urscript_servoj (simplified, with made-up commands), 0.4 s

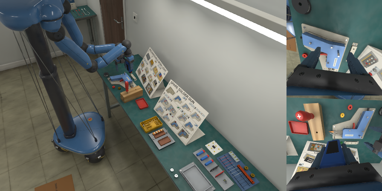R joints -23 24 90 1 -109 -8, 544 -14 255, 8 6 -100, -53 85 1, 46. L joints -3 6 88 5 -92 -67, 485 177 109, 4 -9 -99, 94 34 0, 81. Torso joints 836. Base. Camera 403 -1487 1289, 13 72 -68, 99 -17 1
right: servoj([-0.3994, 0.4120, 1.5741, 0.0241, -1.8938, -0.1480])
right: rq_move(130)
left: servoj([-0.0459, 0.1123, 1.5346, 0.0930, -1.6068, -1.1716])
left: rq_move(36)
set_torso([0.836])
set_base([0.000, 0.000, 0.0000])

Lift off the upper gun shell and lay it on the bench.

right: servoj([-0.2405, 0.4753, 1.4924, 0.0047, -1.9527, -0.1849])
right: rq_move(157)
left: servoj([-0.1985, 0.2451, 1.3191, 0.0035, -1.5636, -1.0235])
set_base([0.000, 0.000, -0.0001])
